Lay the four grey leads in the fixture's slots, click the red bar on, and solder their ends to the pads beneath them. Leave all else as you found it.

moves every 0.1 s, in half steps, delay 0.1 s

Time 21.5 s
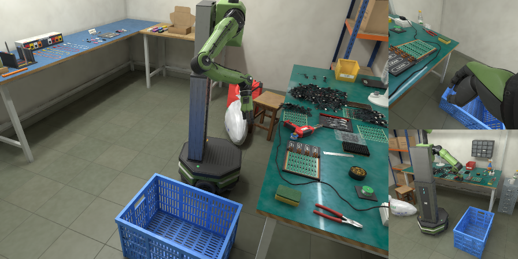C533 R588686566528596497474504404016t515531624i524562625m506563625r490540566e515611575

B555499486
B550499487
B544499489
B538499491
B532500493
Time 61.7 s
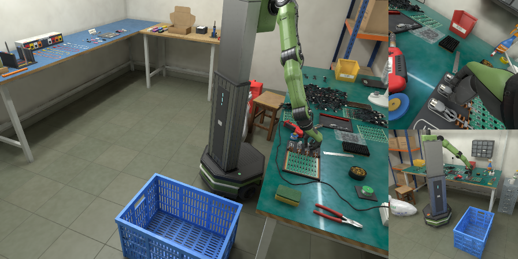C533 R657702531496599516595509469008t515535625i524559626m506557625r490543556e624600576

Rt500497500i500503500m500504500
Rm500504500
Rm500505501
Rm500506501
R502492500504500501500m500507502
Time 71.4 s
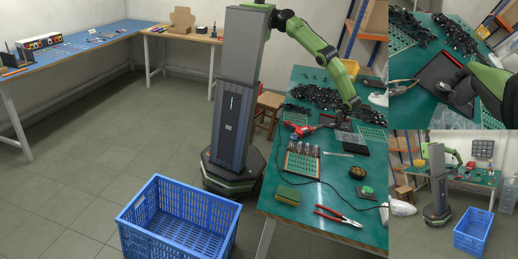C533 R723703591504600496536503593015t514534624i524563625m507564625r490540566e677602596

R502502500t501504501i500495500
Rt501505500i500494500m500494500
Ri500498500m500498499
Rt501511496i499496498m499495497r500500499
R500500502t502519493i498493497m499492496r500500497
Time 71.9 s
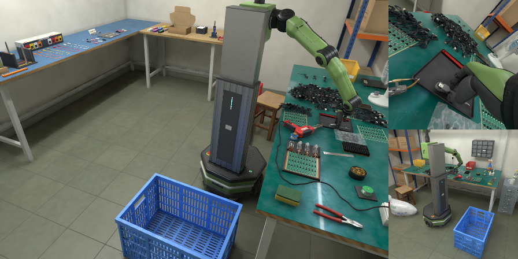C533 R723703590504600496536502593011t514534625i524559626m507561626r490540566e677602596

Rt503522491i498491496m499490495
Rt502520492r500500497
Rm499489495r500500497
hold
Rm500490496r500500497
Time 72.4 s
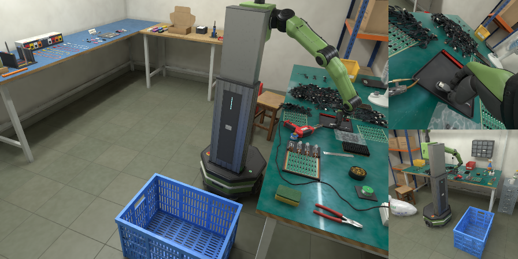C533 R723703591504600496536503593008t515536624i523558625m506560625r490541562e677602595

hold
R500494502500500502500r500501497
R500478500504500507500
R502462500507498513500
R502452500508498519500t501518493i499493498r500501499
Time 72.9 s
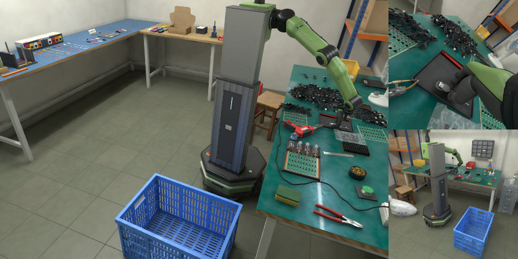C533 R723702591501600497536502593006t515537624i523557624m507560625r490541557e678600596

R502450500508498519500
R502454500508500517500
R502466500505500511500
R500484500
hold
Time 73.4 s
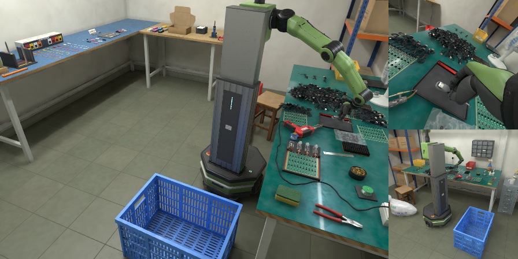C533 R724690591487599503534501594006t515537624i523557625m507560625r490542557e683595597

R498500500500500500500
hold
Rt500518493r500501499
hold
hold
hold
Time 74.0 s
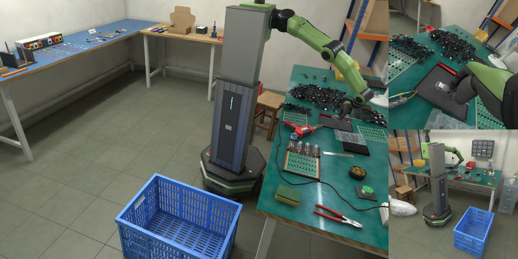C533 R724690591487599503534501594006t515537624i523557625m507560625r490543556e683595597

R498496500
R498484500e500484500
R498468500e500470500
R500454500e502458500
R498444500e502452502
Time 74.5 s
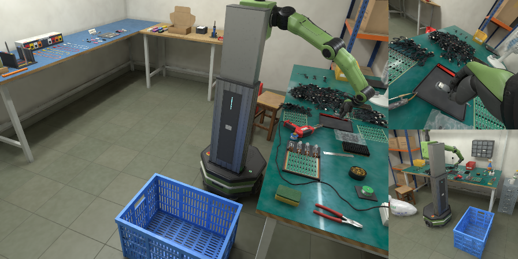C533 R724685590487599504534501594006t514537624i523557625m507560625r490543556e683592597

R498440502e504450501
R498448502e502452502
R498450502t500518493m499489495e500454500
R496452501e500454500
R496458501e498456498
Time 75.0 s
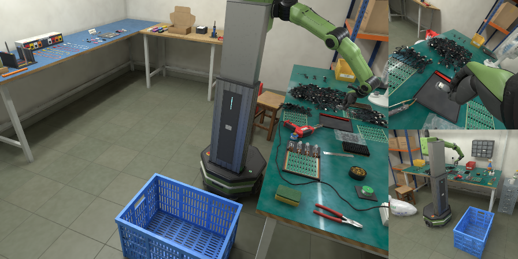C533 R724672590486599504534501594006t514537624i523557625m507560625r490543556e683579597

R497474503e498468498
hold
hold
hold
hold
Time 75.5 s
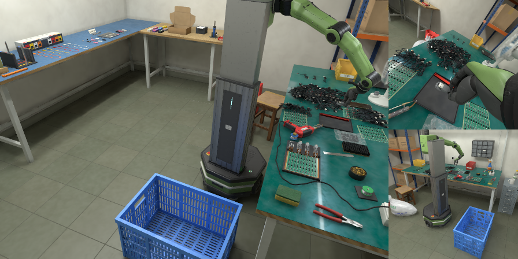C533 R723667591487599503534501594006t514537624i523557625m507560625r490543556e683572597

hold
B500500498
B500500491
B500500479
R500500498 B500500466
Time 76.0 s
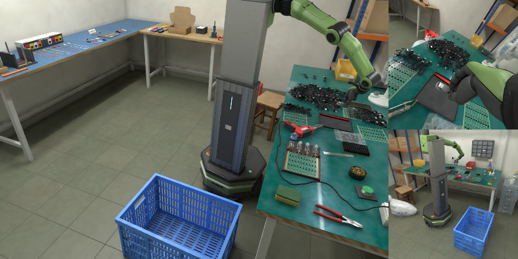C533 R722667589487599504535501593006t514537624i523557625m507560625r490543556e682572596

R497500497 B500500455
B500500447
B500500439
R498498498 B500500431
B500500425
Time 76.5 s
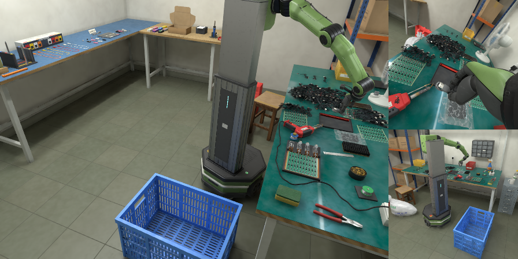C533 R704667566488599506552501585006t514537624i523557625m507560625r490543556e668572582

B500500421
B500500419
R500500500 B500500419
B500500420
B500500423
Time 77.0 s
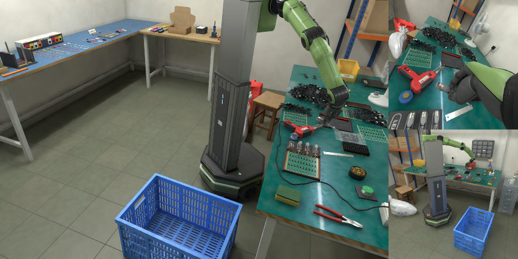C533 R668667537490599509575501567006t514537624i523557625m507560625r490543556e639572564

B500500428
B500500434
B500500442
B500500451
B500500461
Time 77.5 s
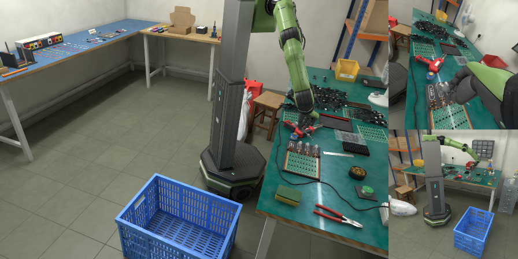C533 R633667522493599511588501547006t514537624i523557625m507560625r490543556e610572555

R502500502t500517494i500494498m498488495 B500500473
R504500501 B500500484
hold
R504498501t500516494i499496499m500490495
Rt499512496i500498499m500492496
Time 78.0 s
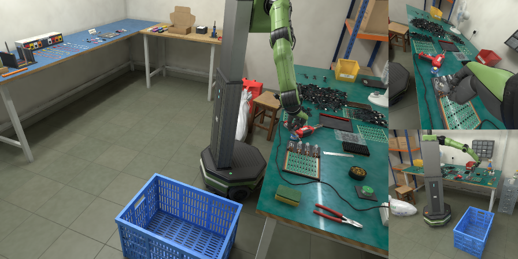C533 R623667520494599512592501540006t514537624i524557625m506560625r490543556e599572554

hold
Ri500498499
hold
hold
R508516498493508508500
R516536497487518513500
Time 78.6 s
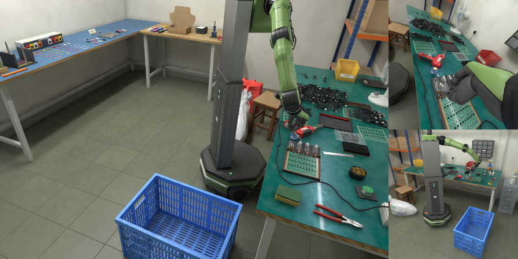C533 R623667520493599512591501540007t514536624i524557625m506560625r490543556e599572554

R527558500481530518500t499514495
R532570507478540519500t499516495i499496499m500490496
R537572521476546520500t500517494i499495499m500489495
R534564534477550515500t500518493i499495498
R531552547478552511500i499495498
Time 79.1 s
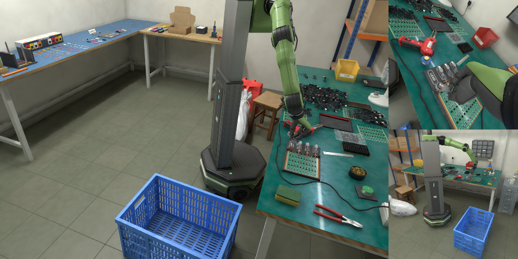C533 R629682521479598500597520511006t514537624i524557625m507560625r490543556e600571553

R526538556481554506500m498488494
R521524561484552503500
R515516558488546501500
R506524536496530493500
R500534510505510487500
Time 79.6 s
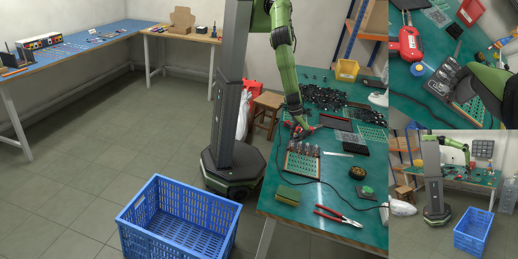C533 R635691535473596497590524464006t514537624i523557625m506560625r490543556e598572554

R498526498t499515495i500496499m500490496
Rt499512496i500497499m500492496
R502502500500500500500
Ri500498499
hold
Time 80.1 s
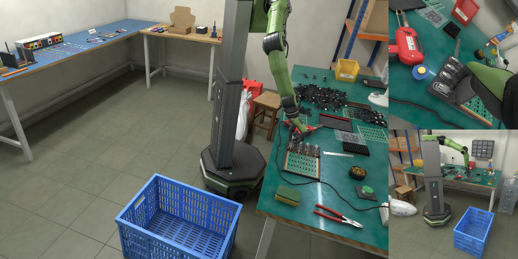C533 R636696537479598500590520460007t514537624i524557625m506560625r490543556e593579557

hold
hold
R506502501498502498500
R511504502498504498500
R511506504496504499500
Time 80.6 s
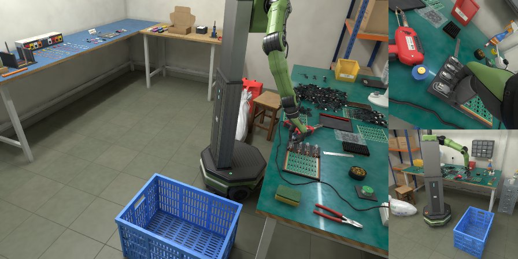C533 R636696537479598500589519459007t514537624i524557625m506560625r490543556e593579558

R507506503496504499500
R504510501498502498500
R502512500
R500514500500500498500
R500514500500500498500
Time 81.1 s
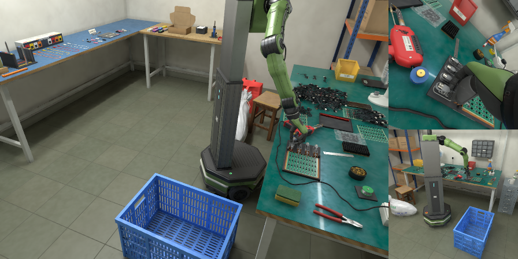C533 R638698537481598498589517457007t514537624i524557625m506560625r490543556e592583560

R500514500500500498500
R500512502500500498500
R500508500
Rt499513495i500497499m500491496
Rt499515494i499496499
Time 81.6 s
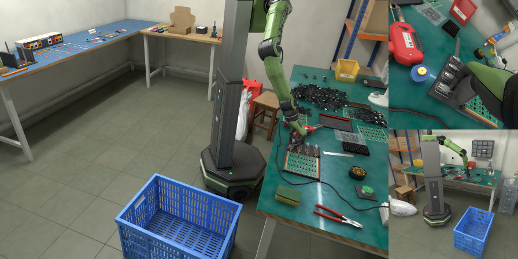C533 R638701537482598497589515457007t514537624i524557625m506560625r490543556e590587562

Rt500517493i499495498m499490495
Rt500518493m499490495
hold
hold
R500502500500496500500
R500502500500492500500
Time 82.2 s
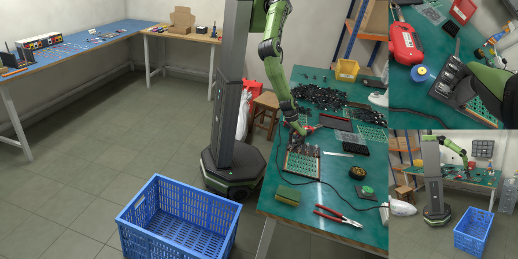C533 R638701537482598497589515457006t514537624i523557624m506559624r490543556e590587562

hold
hold
R502502500500498500500
hold
hold
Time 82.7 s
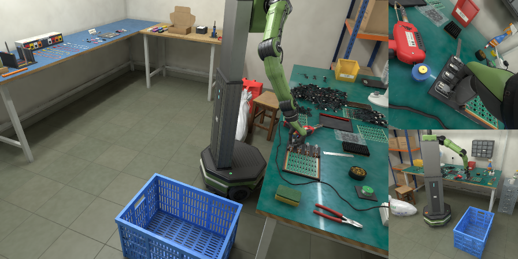C533 R638701537482598496590515460006t514537624i523557624m506559624r490543556e590587562

R502498502
R502494502
hold
R500496500500500500500
hold
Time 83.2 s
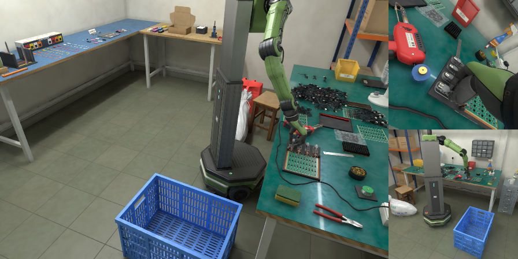C533 R638701537482598497590515460006t514537624i523557624m507559624r490543556e591586561

hold
hold
R500500500
hold
R500500500
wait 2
R500504500
R500508500
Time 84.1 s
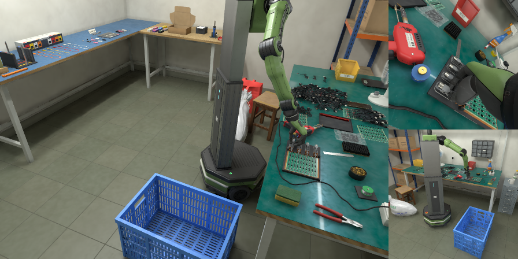C533 R638701537482598497590515460006t514537624i523557624m507559624r490543556e591586561

hold
R500504500500500500500
hold
hold
hold
Rt499510497i500498499m499495498
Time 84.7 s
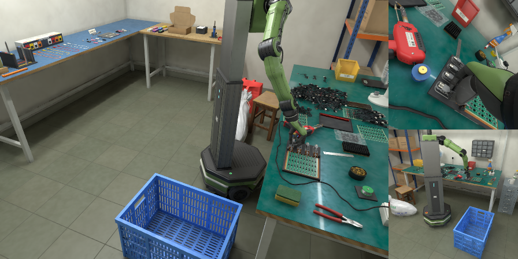C533 R638701537482598496591515460006t514537624i523557624m506559624r490543556e591587562

Rt500499500i500499500m500499500
Rt500498500i500501500m500501500
Rt500498500i500503500m500503500
Rm500503500
hold
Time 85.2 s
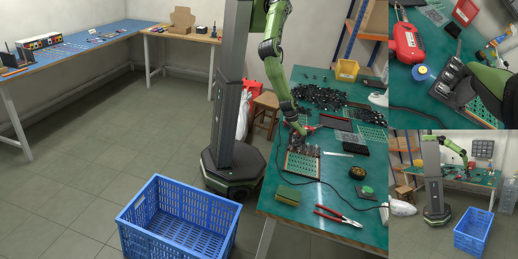C533 R638701537483598496591515460012t514533624i523558624m506561624r490543556e591587562

R500492498
R499478494503502503500
R499466496503500505500t500500499
R506458507502498510500t500498500i500501501m500499501r500498505
R507458513495498513500i500502501m500500501r500499505
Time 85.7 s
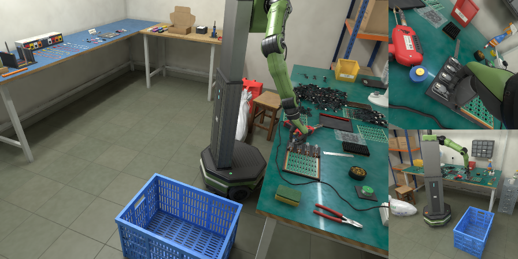C533 R638696536480598498590518460013t514533624i523560624m506562624r490543556e592582559

R505464511485500516500t501498501r500499505
R501472504481502514500r500499505
R498482500484502510500i500501500r500499505
R498488498487502507500r500499504
R498492498491502504500
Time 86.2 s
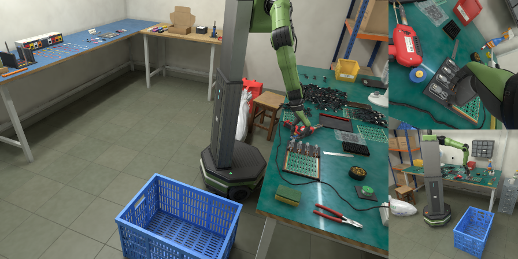C533 R638689537470594486588522457016t515531625i523562625m506562625r490541565e600571553

R500494500492502502500
R500496500m500501500
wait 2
R498500500500500500500
hold
R500500500
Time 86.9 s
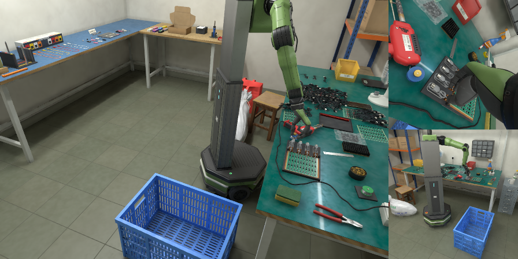C533 R638688537468593482587521455017t515531625i523563625m506563625r490540566e600571553

R504504499505498497500
R505508497509498496500
R505510495511498494500
R505510495513496493500
R507510492520496489500
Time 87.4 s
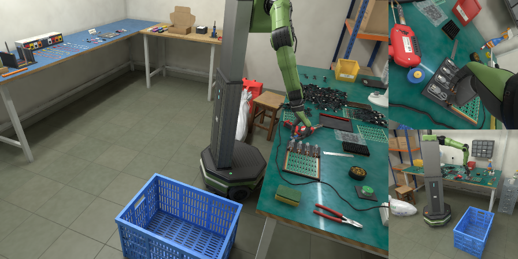C533 R639690537471595488588521458017t515531625i523563625m506563625r490540566e600572554

R508510488526494486500
R505508487527494484500
R501504487527494482500
R497500486527494482500
R491496488526496480500
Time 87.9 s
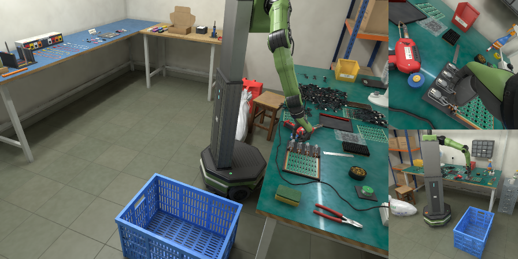C533 R641692534484598509593518467017t515531625i523563625m506563625r490540566e598575555

R486498491526498478500
R481500496524500476500
R483514514519502475500
R491530533513504477500
R497540531501504485500
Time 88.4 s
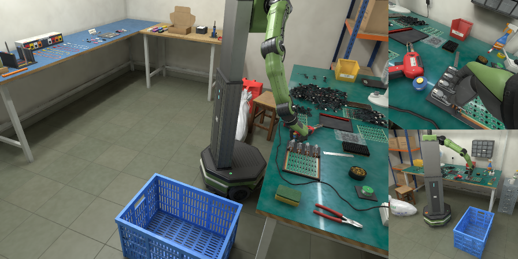C533 R638693535504596529595505471017t515531625i523563625m506563625r490540566e593585560

R500540518489502496500
R502532508486502503500
R503526503488502503500
R502514502492500502500
hold
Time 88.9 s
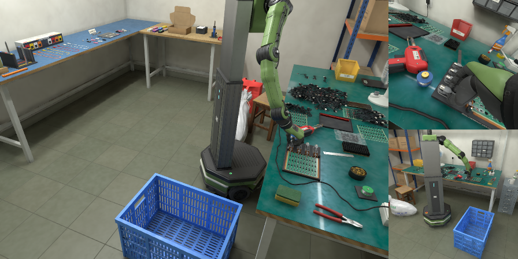C533 R638702539507597522595500469016t515531625i523563625m506560624r490540566e591595567

hold
Rt500505499i500496500m500499501
R500500500t500506499m500498501
Rt500505500i500495500m500498501
Rt500501500i500499500m500501501
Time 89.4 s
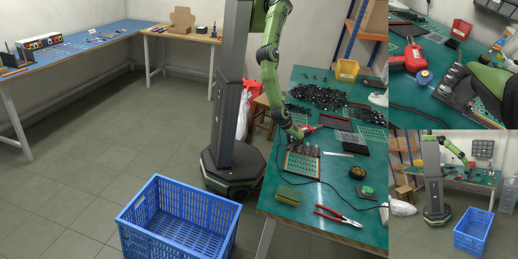C533 R638702538507598521595500469011t515533624i524560626m506558625r490540566e591595567

Rt501508497i499497498m500498499r500500499
Rt501516494i499493497m500495497r500500497
Rt502520492i499491496m499493496
Rt502518494m499493497r500500497
Ri498490497r500500497
Rr500500497
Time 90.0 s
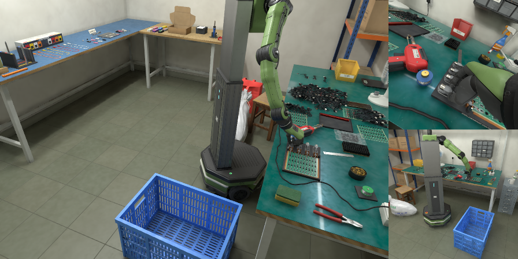C533 R638702538507598521595500469008t516536624i524559625m506557624r490540563e591595567

Rm500492497r500500497
Rt501513495i499493497m500494497
Rt500505499i500498499m500498499r500500501
Rt500499500i500501500m500501500
Rt500498500i500502500m500502500
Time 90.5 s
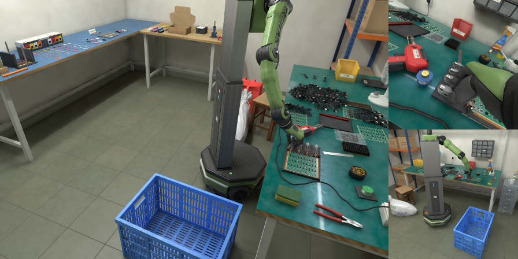C533 R638702538507598521595500469008t515535624i524560625m506558624r490540559e591595567

Ri500503500m500503500
Ri500502500
R500498500i500501500
R500482498508500498500i500499500m499502500
R499464494516498499500
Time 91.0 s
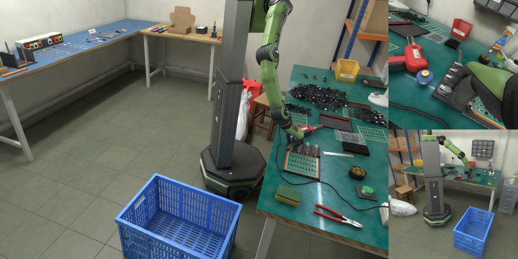C533 R638702538507598521595500469013t515533624i524563625m506560624r490540561e591595567

R499452496522498497500t500499500m500501500r500500501
R502448500525496494500t500498500i500501500m501501501r500500503
R502456500521496495500i500501500r500500504
R500468498516498497500
R500482498r500500502
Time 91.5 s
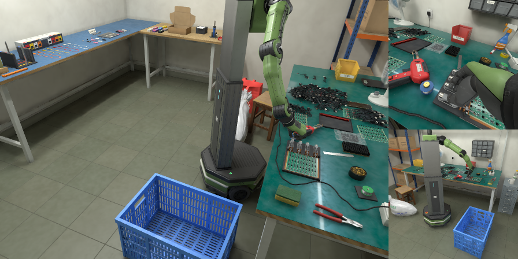C533 R638691538509592538596502471016t515532624i524562625m506562625r490540564e592589562

hold
R500498502r500500501
R500500502500500500500
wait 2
B500500503
B500500514
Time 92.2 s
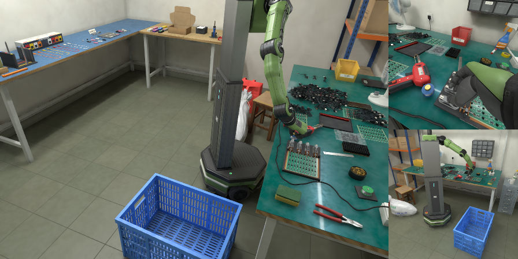C533 R638688538510590542596503472016t515532624i524563625m506562625r490540566e593588562

B500500530
R502498502 B500500545
R505498503 B500500557
B500500566
B500500573
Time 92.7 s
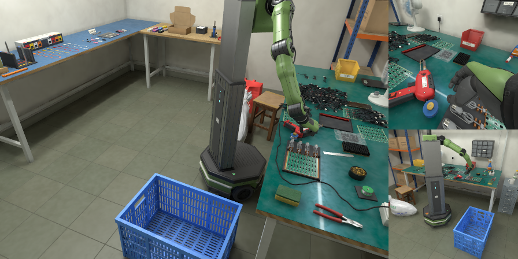C533 R657688546504590543599503486016t515532624i524563625m506562625r490540566e606588563

B500500575
B500500574
B500500568
B500500560
B500500548
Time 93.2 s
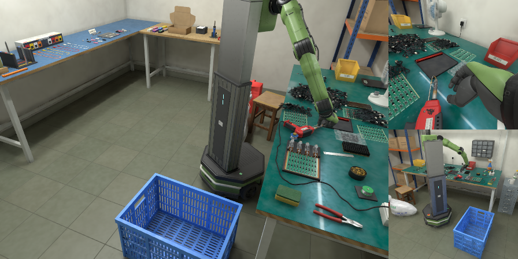C533 R687688568492590542599503512016t515532624i524563625m506562625r490540566e634588570

B500500534
R498500498 B500500518
hold
R497500497
hold
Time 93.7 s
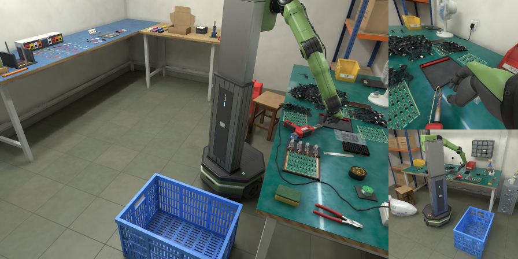C533 R696688577489590541598503520016t515532624i524563625m506562625r490540566e645588576

hold
hold
R521504510499512504500t500497500i500502500m500503500
R542510522496524511500
R565512537495538513500m500502500
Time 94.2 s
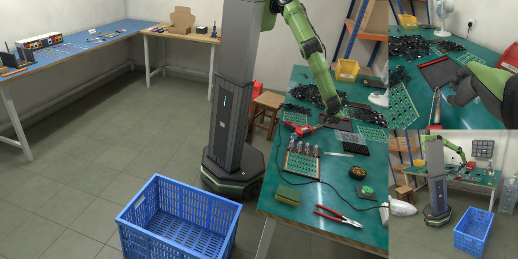C533 R698689577489590542599505515019t515530624i524564625m506564625r490540566e645588576

R575512545495548513500
R576506549494554511500
R570500550493556508500
R559500546494556501500
R546500543493558497500
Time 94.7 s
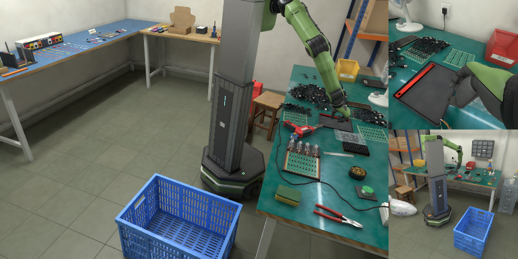C533 R717691589499591540594514470021t515529624i524565625m506565625r490540566e651585576

R539500539495558495500
R535498537494556493500
R530500536494556493500
R525502538496558493500
R521504528495558495500
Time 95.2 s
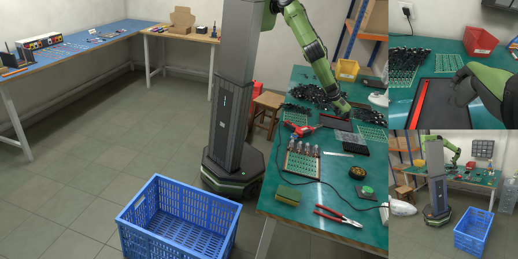C533 R727691599522592531568508427021t515529624i524565625m506565625r490540566e651592580

R519504522493558497500
R519502531496556499500
R520498543498556500500
R518496543497556505500
R514498538496556509500
